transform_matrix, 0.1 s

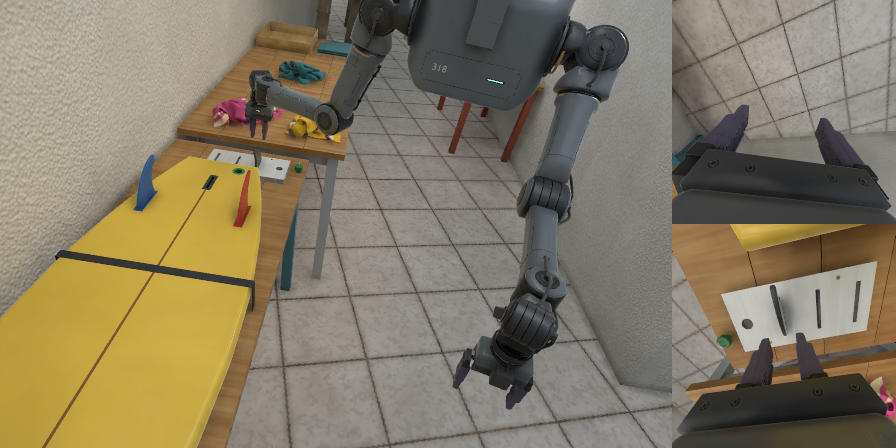R -140 -678 116, -1 -3 -100, 25 -97 2, 34. L 599 220 136, 0 0 -100, 0 100 0, 94. Base. Camera 1146 6 855, -76 -19 -61, -34 93 13
right matrix: 0.967 0.254 -0.009 -0.140 0.253 -0.967 -0.027 -0.678 -0.016 0.024 -1.000 0.116; gripper: 0.034
left matrix: -1.000 0.000 0.000 0.599 0.000 1.000 0.000 0.220 0.000 0.000 -1.000 0.136; gripper: 0.094
base: 0.000 0.000 0.000

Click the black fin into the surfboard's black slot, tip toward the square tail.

right matrix: 0.967 0.253 -0.003 -0.141 0.253 -0.967 -0.009 -0.678 -0.005 0.008 -1.000 0.086
